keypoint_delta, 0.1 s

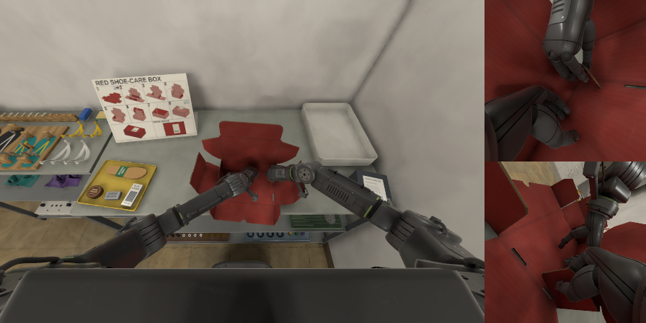R 132 673 368, 1 92 38, -100 -3 9, 0, tips 15 35 103, 17 45 106, 3 43 105, -11 41 102, -23 40 92. L 47 694 370, 9 98 15, -50 17 -85, 28, tips 12 -20 104, 18 -61 105, 3 -60 106, -10 -61 102, -23 -63 92. Base. Head 0 56. Camera 713, 0 83 56, 100 0 0

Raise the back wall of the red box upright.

R502509506502501498502501498t502524487i499481492m501493496r501495498l500500500 L500481465503501507511492515t491507500m500500500l500500500 B500500500 E501500
